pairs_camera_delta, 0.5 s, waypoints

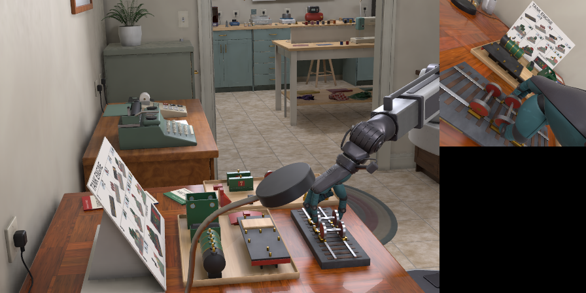R 280 183 1542, 4 96 26, -99 7 -9, 50, tips 15 13 122, 23 78 123, 6 78 123, -7 28 64, -17 31 56. Base. Camera 659, -3 -96 -26

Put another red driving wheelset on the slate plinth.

position x=+1 y=+9 z=+2 rotation rx=-0.1 ry=+0.6 rz=+0.4 grip=-15 thumb thumb_x=+1 thumb_y=+15 thumb_z=-2 index index_x=+0 index_y=-9 index_z=-1 middle middle_x=-1 middle_y=-9 middle_z=-2 ring ring_x=+0 ring_y=+0 ring_z=-1 little little_x=+0 little_y=+0 little_z=+0 | base forward=+0 left=+0 turn_left=+0.0
